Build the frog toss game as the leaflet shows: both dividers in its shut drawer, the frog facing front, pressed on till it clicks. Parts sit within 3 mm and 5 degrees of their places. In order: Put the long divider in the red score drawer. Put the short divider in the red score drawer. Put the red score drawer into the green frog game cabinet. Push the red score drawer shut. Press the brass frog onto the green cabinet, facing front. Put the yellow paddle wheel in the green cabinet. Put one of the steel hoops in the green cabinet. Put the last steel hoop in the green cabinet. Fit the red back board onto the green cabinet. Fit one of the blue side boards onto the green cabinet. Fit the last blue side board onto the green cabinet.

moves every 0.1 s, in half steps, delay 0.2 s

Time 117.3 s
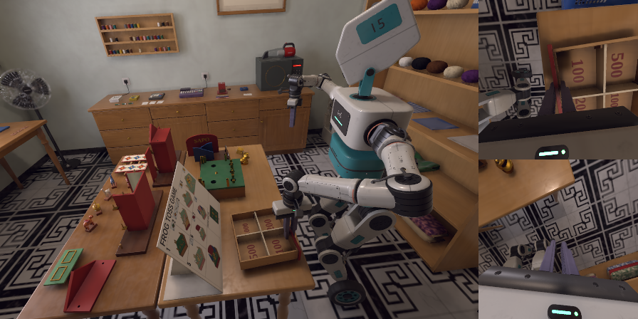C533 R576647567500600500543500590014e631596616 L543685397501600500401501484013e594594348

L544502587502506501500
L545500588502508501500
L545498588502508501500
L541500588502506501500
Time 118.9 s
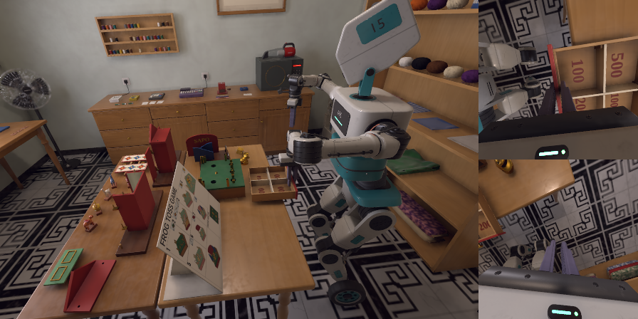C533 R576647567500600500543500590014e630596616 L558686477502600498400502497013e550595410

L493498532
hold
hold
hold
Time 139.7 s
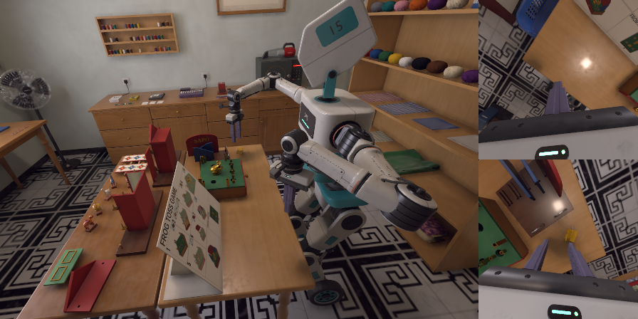C533 R493666566500600499556501583051e554589606 L537647390500600500421500561000e591597340

R508562520503506499500
R504552506
R499532502
hold
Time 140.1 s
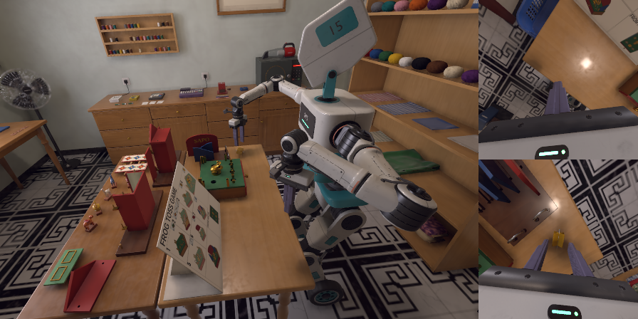C533 R494678570501600500559500581051e557593608 L537647390500600500421500561000e591597340

hold
hold
hold
R501516498
R501532498
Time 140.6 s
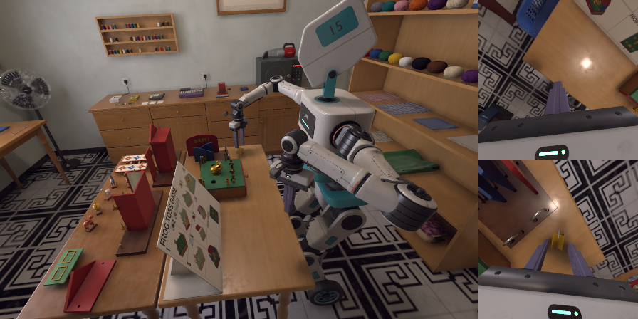C533 R494679570500600500559499581051e556594607 L537647390500600500421500561000e590597340

R501538498
R501536498499498502500
R500534500
R500530500500500500480
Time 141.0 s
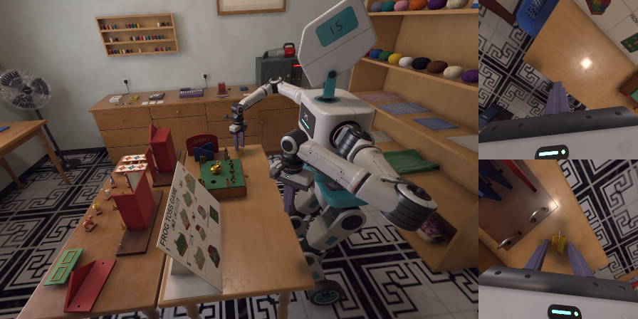C533 R494686569500600500558500581051e555596607 L537647390500600500421500561000e590597340

R500520500
Re498496499
hold
hold
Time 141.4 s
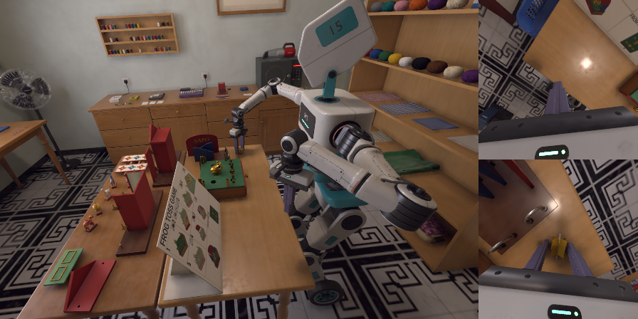C533 R495691569500600500558500581034e554597606 L537647390500600500421500561000e591597340

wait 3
R500500500
hold
hold
R500474496500502500500
R498448486500504500500
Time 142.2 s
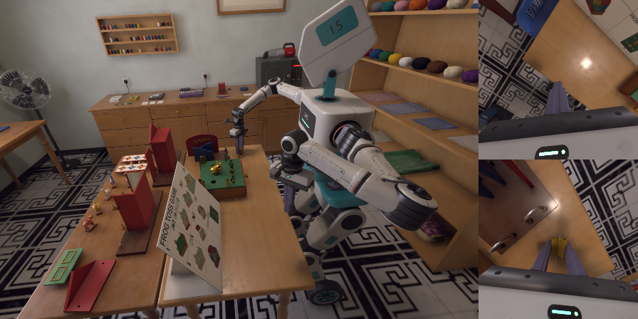C533 R495691569500600500558500581033e554596606 L537647390500600500421500561000e591597340

R495436462500512500500
R492434436500520500500
R487436411500528500500e454466468
R486442394500532500500e440462454
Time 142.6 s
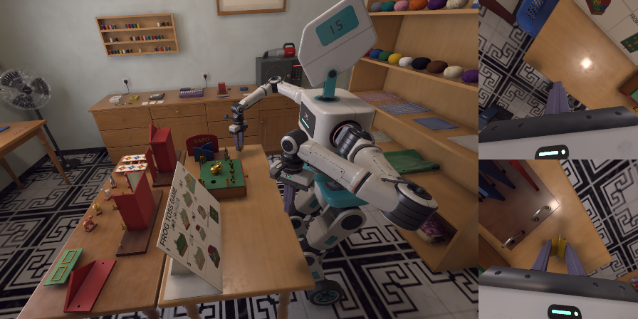C533 R494680564500600500564500577033e552593605 L537647390500600500421500561000e591597340

R485444387501534498500e436462445
R485444387498534499500e438464440
R484444389498536499500e443464435
R486444390500536500500e445464427
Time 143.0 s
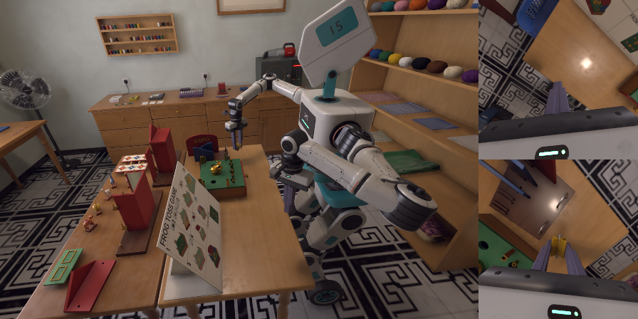C533 R491667540500600501580500560033e539584593 L537647390500600500421500561000e590597340

R485444387500534500500e450462421
R485444387497534501500
R484446389497534501500
R484454394500534500500
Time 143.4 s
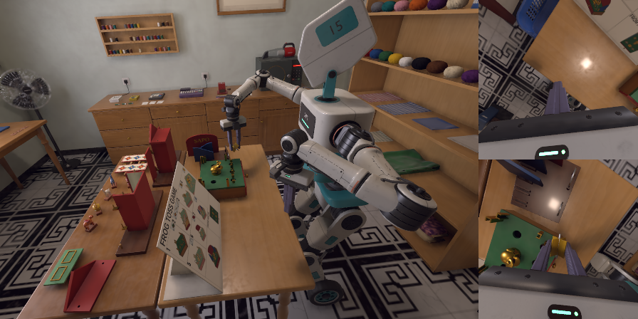C533 R488655516500600501593500537033e528576576 L537647390500600500421500561000e590597340

R488484409500530500500
R491518428499522502500
R494548459497512501500
R496564482497506501500e488522485
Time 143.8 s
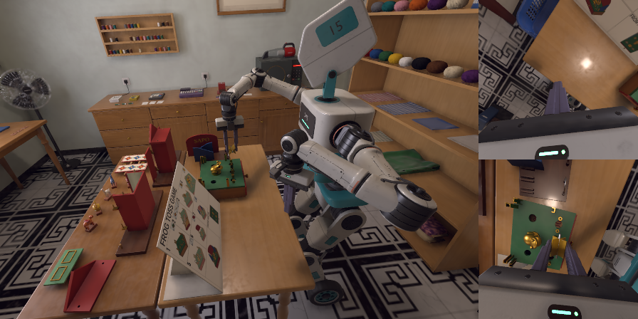C533 R485648494501600501599499514033e521574558 L537647390500600500421500561000e590597340

R498564495
R500552500
R501530503
R501510503500500500500
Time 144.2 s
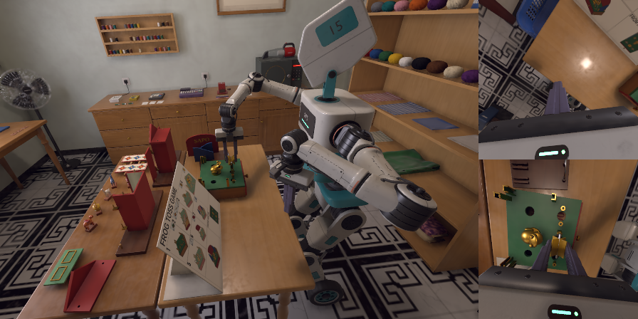C533 R485662490500600500600500510033e519579556 L537647390500600500421500561000e591597340

hold
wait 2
R498502499
R499506497
R499512497
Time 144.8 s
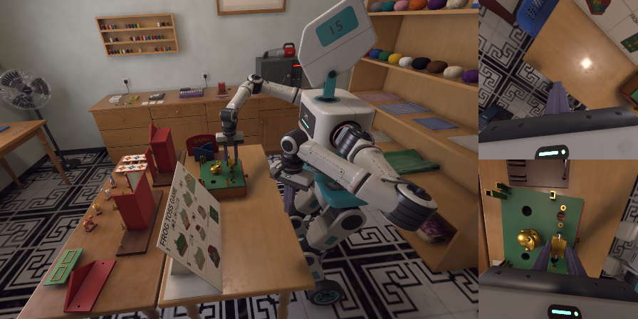C533 R485664491500600500600500510033e518580556 L537647390500600500421500561000e591597340

R500516500
R500516500
R500514500
R500510500
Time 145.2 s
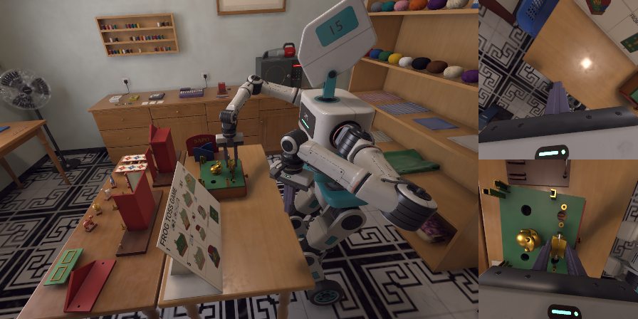C533 R485666490500600500600500510033e518581555 L537647390500600500421500561000e591597340

hold
hold
hold
hold
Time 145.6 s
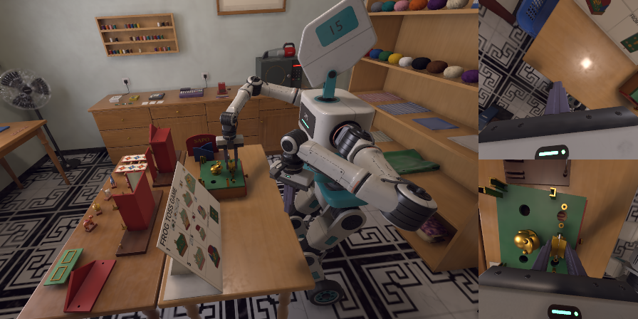C533 R485668490500600500600500510033e518582555 L537647390500600500421500561000e591597340

R500502500
R500504500500500500520
hold
hold
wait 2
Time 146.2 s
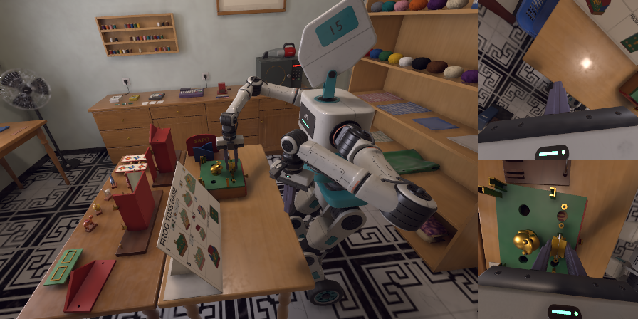C533 R485669490500600500600500510033e518582555 L537647390500600500421500561000e591597340

hold
hold
hold
hold
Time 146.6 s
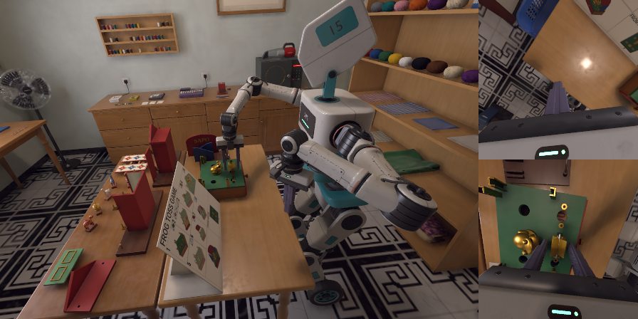C533 R485669490500600500600500510053e518582555 L537647390500600500421500561000e591597340

R500472500
R500444500
R499422502
R498416508
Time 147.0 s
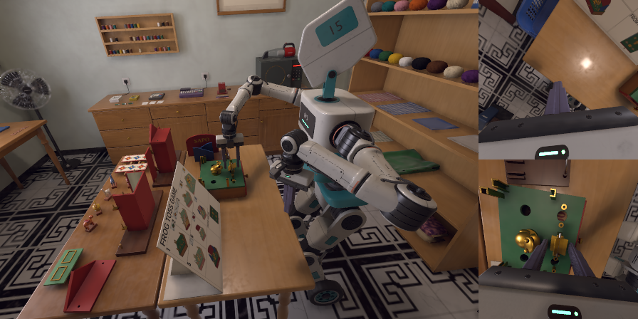C533 R485663490500600500600500510053e518579556 L537647390500600500421500561000e591597340

R495424527500498500500
R493442555500496500470
R487480588500496500500e525492562
R484518613501494498500e528510577
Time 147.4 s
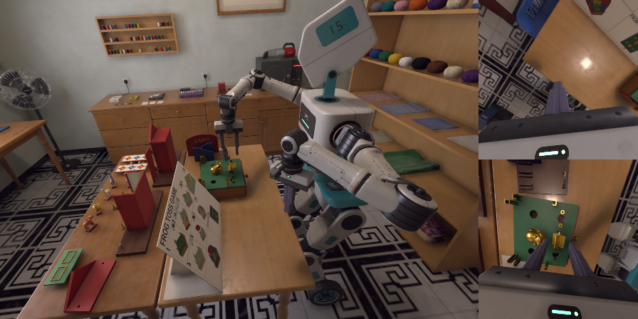C533 R484647496500600500599500511053e522573561 L537647390500600500421500561000e591597340

R483540623501494498500e531524581
R482546625502494501500
R483544623502494501500
R483544619502494501500
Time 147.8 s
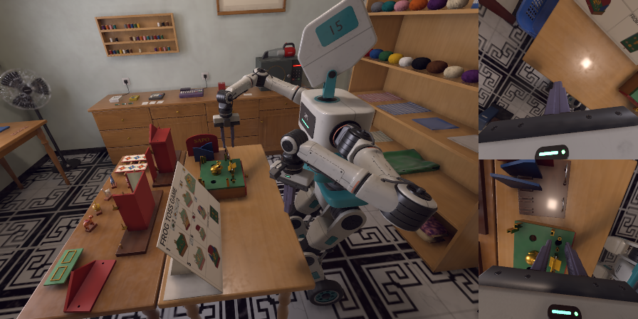C533 R480653522500600499599500516023e529577579 L537648390500600500421500561000e591597340

R485552600503494499500
R489558575
R495558542500498500500
R498552517
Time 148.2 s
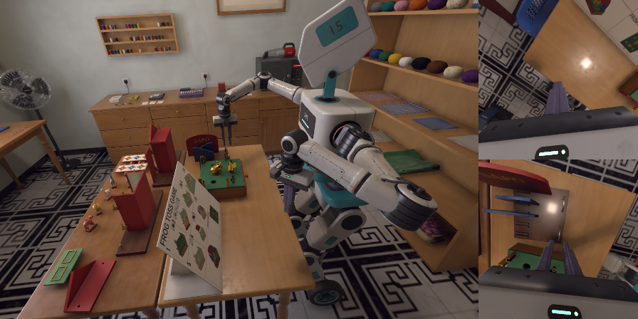C533 R476664544500600500598500520023e535585589 L537647390500600500421500561000e591597340

R497530505
R499510502502500501500e497496496
hold
R501498498
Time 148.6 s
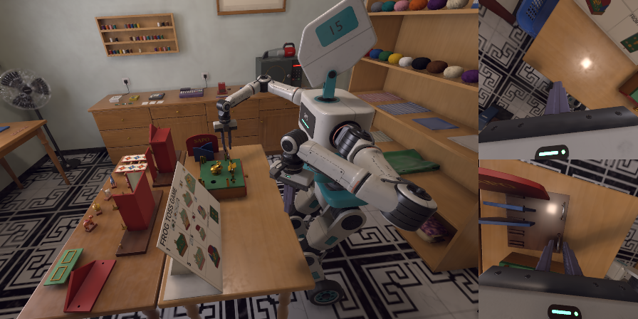C533 R476671546500600500598500520023e535587590 L537647390500600500421500561000e591597340

hold
hold
R501520498
R502540496
R502546496
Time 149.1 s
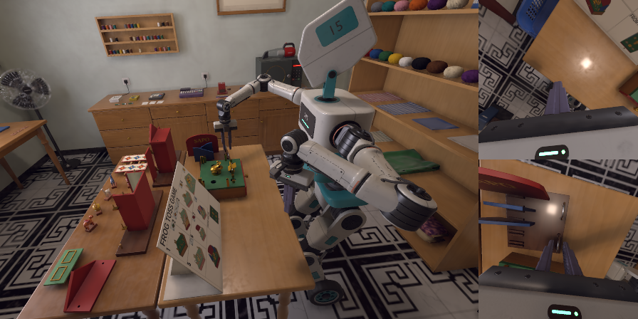C533 R476674546500600500598500520023e535588590 L537647390500600500421500561000e590597340

R501544498
R500540500
R500536500500500500476
R500522500
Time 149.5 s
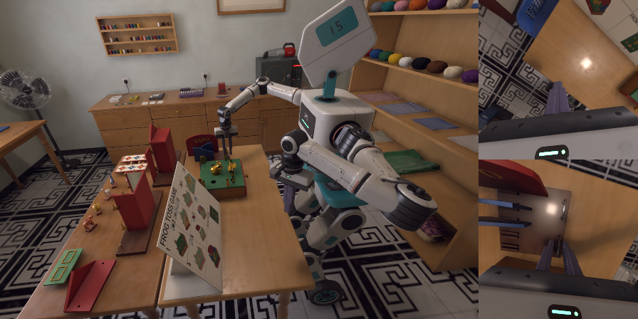C533 R476683546500600500598500520023e533592589 L537647390500600500421500561000e591597340

R500508500
hold
hold
hold
R500500500
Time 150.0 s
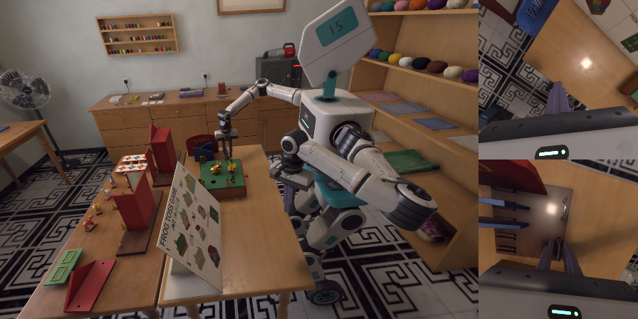C533 R476685546500600501598500520023e533593589 L537647390500600500421500561000e591597340

hold
hold
R500474500
R501448498
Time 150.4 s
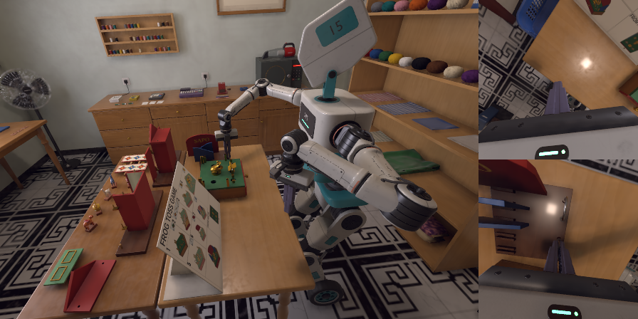C533 R476685546500600500598500520004e533593589 L537647390500600500421500561000e591597340

R502428492
R503422481e507464499
R505424455498502499500e495462484
R508434426e480464465
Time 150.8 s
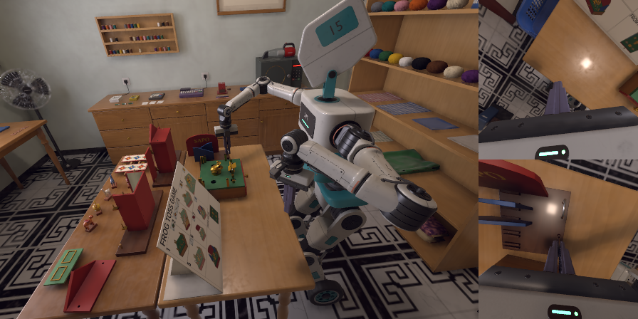C533 R477674545500600500598500520004e534587589 L537647390500600500421500561000e591597340

R511444403500504500500
R514452388500506500500
R516458383500506500500
R516458383500504500500
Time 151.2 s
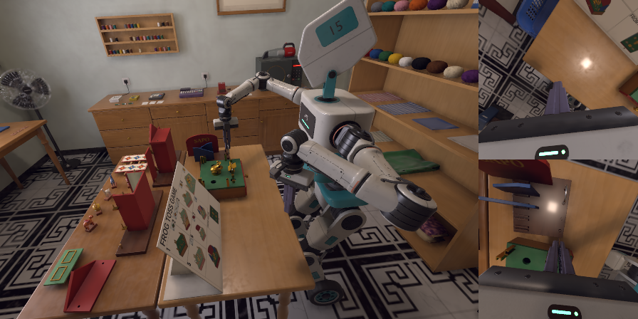C533 R479660527500600500598500517004e529580580 L537647390500600500421500561000e590597340

R515458382500504500500e470470418
R515458382500506500500e473470410
R515460382e479476409
R515466386498504499500e483482409
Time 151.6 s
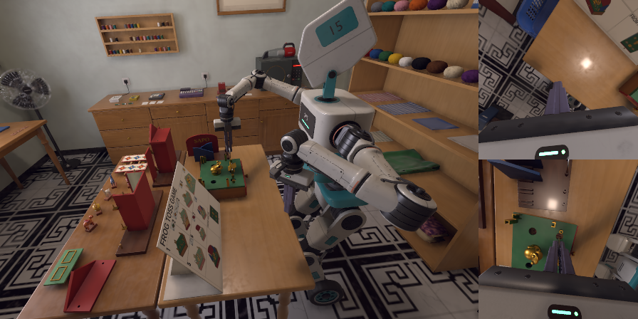C533 R482650502500600501599500514004e522574561 L537647390500600500421500561000e590597340

R512494405497504501500
R508528430
R505554460500502500500
R502564483
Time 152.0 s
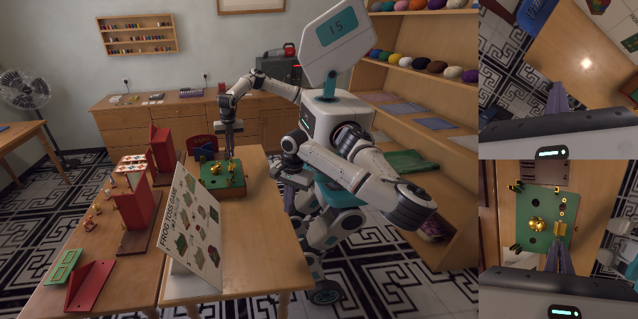C533 R486647479500600501599500511004e519573544 L537647390500600500421500561000e590597340

R500562496
R501552498497500501500
R500530500
R499510502
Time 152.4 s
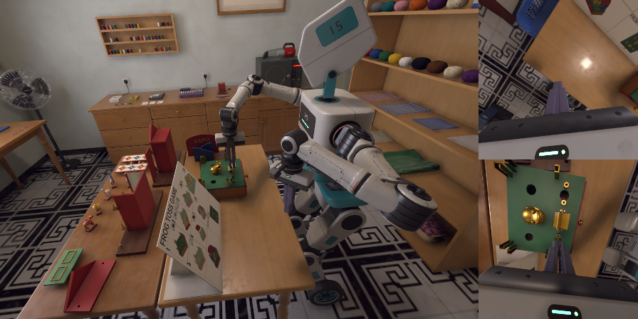C533 R486660475500600501600500510004e517579542 L537647390500600500421500561000e590597340

hold
hold
hold
R500504500
R500508500
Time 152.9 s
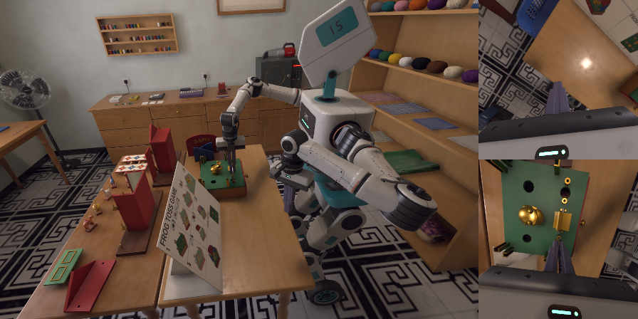C533 R486662475500600500600500510004e516580543 L537647390500600500421500561000e591597340

R500516500
R500520500
hold
R500504500
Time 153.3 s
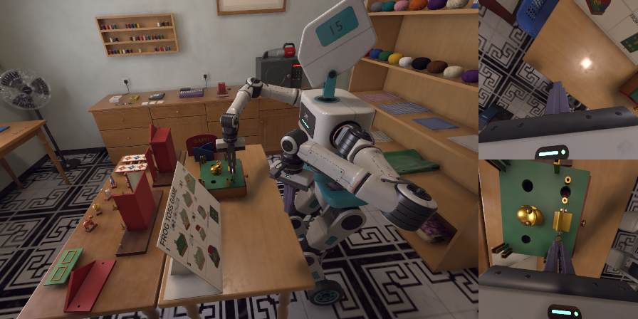C533 R486665475500600500600500510004e516581542 L537647390500600500421500561000e591597340

hold
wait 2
R500510500
R500518500500500500511
R500514500
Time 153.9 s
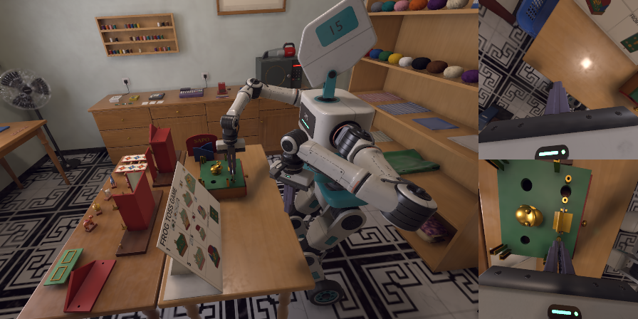C533 R486666475500600500600500510004e516582542 L537647390500600500421500561000e591597340

hold
hold
hold
hold
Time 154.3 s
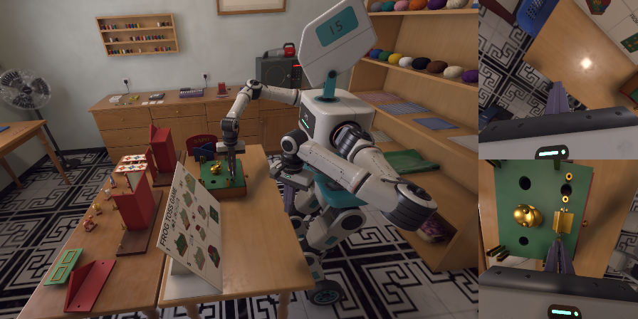C533 R486668475500600500600500510014e516583542 L537647390500600500421500561000e591597340

hold
hold
hold
R500476500
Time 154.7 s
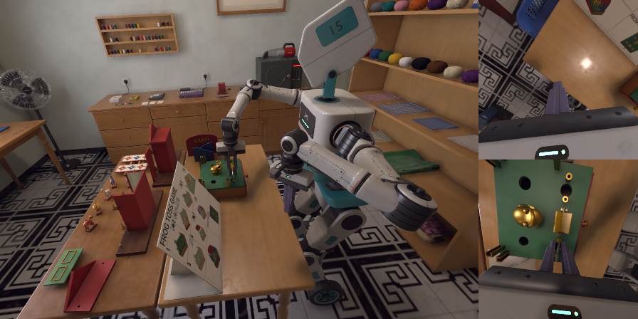C533 R486668475500600500600500510015e516583542 L537647390500600500421500561000e591597340

R500448500
R500426500
R499420506
R496426525e515460519
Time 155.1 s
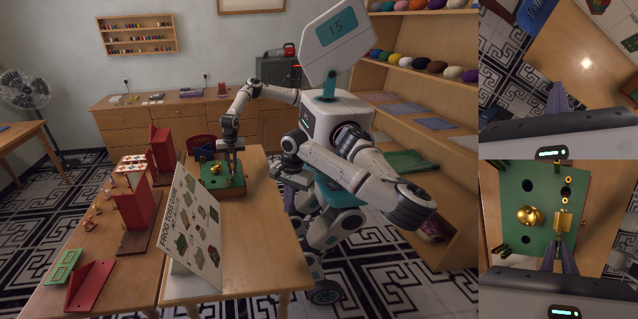C533 R486661475500600500600500510015e517578543 L537647390500600500421500561000e591597340

R492440552500498500509
R487472583500496500500
R484504611501496498500
R483520623501496498500
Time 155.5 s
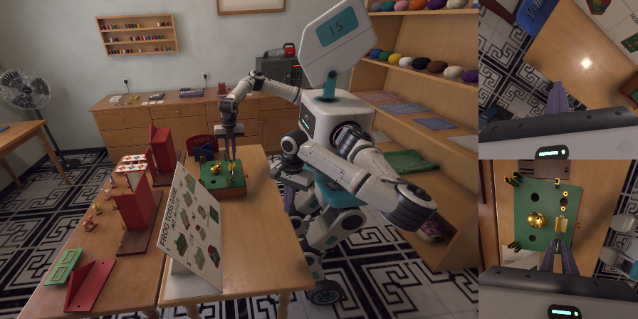C533 R485646483499600500599501511016e520572552 L537647390500600500421500561000e590597340

R483522623
R482522621500496500500e532514583
R482524621e536514576
R483522623502496501500e536518570
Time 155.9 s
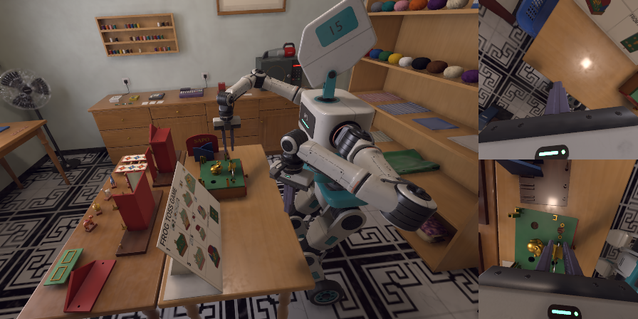C533 R481650510500600500599500513024e526576573 L537647390500600500421500561000e591597340

R483524623503496499500e537522564
R483522623503496499500e538524557
R483522623500496500500e537520550
R481522622500496500500e535518542
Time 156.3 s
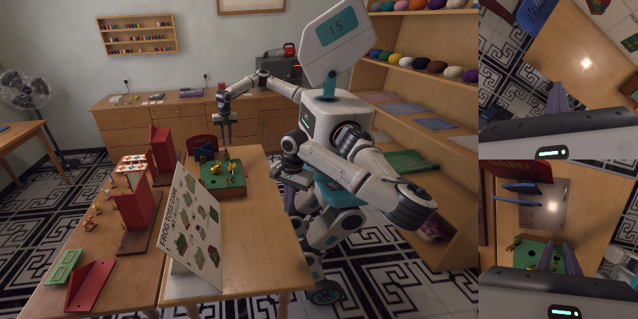C533 R477655536500600500599500517024e534581587 L537647390500600500421500561000e591597340

R481524618502496501500e528522534
R486536598
R491546572502498501500
R494550539
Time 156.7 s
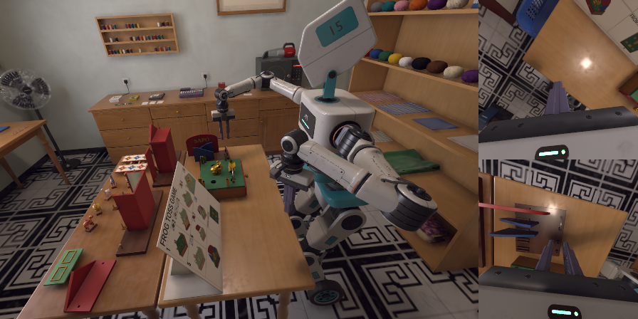C533 R473661562500600499598500519024e540586595 L537647390500600500421500561000e591597340

R496546516
R498528504
hold
hold
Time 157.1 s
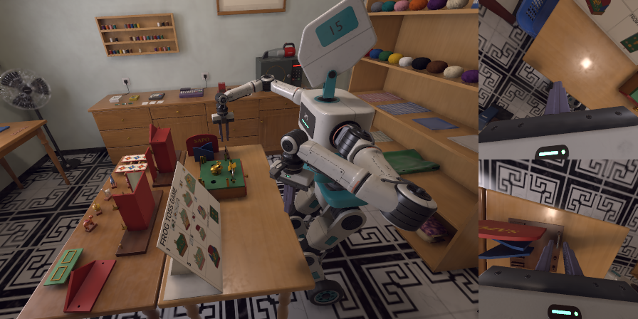C533 R471671570500600500598500520024e541590596 L537647390500600500421500561000e591597340

hold
R500500500
hold
hold
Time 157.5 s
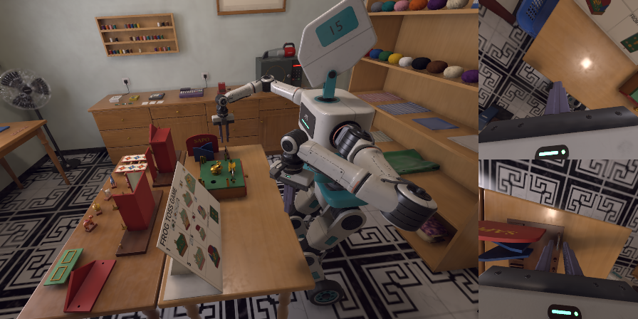C533 R471671570500600500598500520024e541590596 L537647390500600500421500561000e590597340

hold
hold
hold
hold
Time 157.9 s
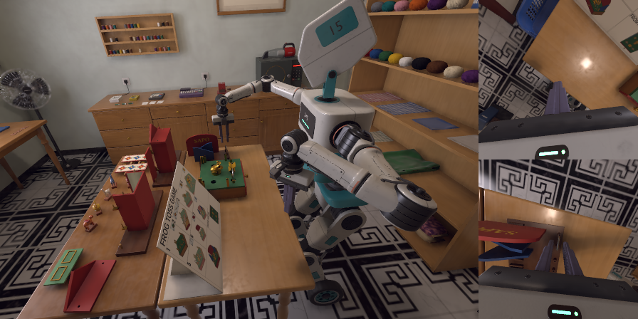C533 R471671570500600500598500520024e541590596 L537647390500600500421500561000e590597340

hold
hold
hold
hold
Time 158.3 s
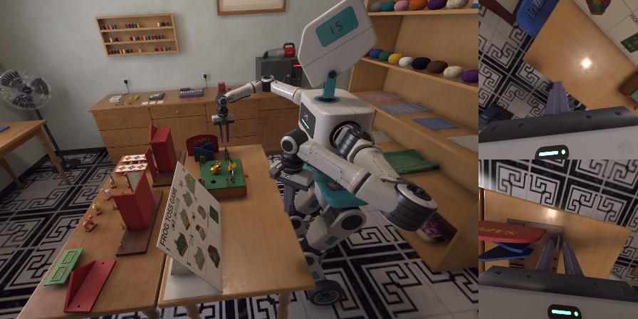C533 R471671570500600500598500520024e541590596 L537647390500600500421500561000e590597340

hold
hold
hold
hold
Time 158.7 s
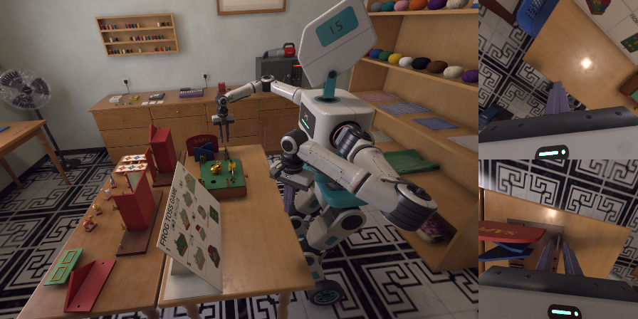C533 R471671570500600500598500520024e541590596 L537647390500600500421500561000e590597340

hold
hold
hold
hold
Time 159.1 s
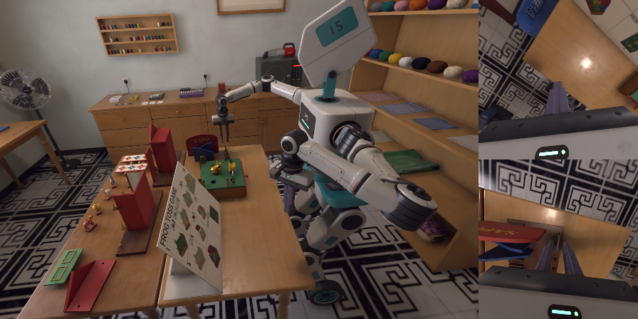C533 R471671570500600500598500520024e541590596 L537647390500600500421500561000e590597340

hold
hold
hold
hold
